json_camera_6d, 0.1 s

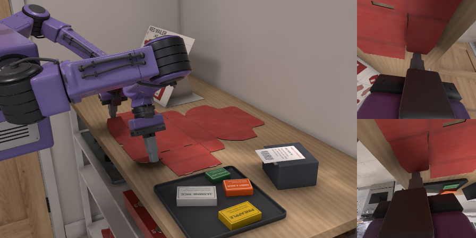R -73 114 1176, 20 98 2, 90 -20 40, 0. L -248 -22 1507, -14 71 69, -89 21 -39, 0. Base. Camera 596, -3 -92 -39
{"right": {"position": [-0.073, 0.114, 1.176], "rotation": [-0.393, 0.062, 0.918, 0.897, -0.196, 0.397], "gripper": 0.000}, "left": {"position": [-0.248, -0.022, 1.507], "rotation": [0.425, 0.674, -0.604, -0.895, 0.212, -0.393], "gripper": 0.000}, "base": [0.000, 0.000, 0.000]}

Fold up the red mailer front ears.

{"right": {"position": [-0.077, 0.107, 1.181], "rotation": [-0.391, 0.072, 0.918, 0.897, -0.195, 0.398], "gripper": 0.000}, "left": {"position": [-0.244, -0.021, 1.498], "rotation": [0.415, 0.680, -0.604, -0.899, 0.203, -0.388], "gripper": 0.000}, "base": [0.000, 0.000, 0.000]}
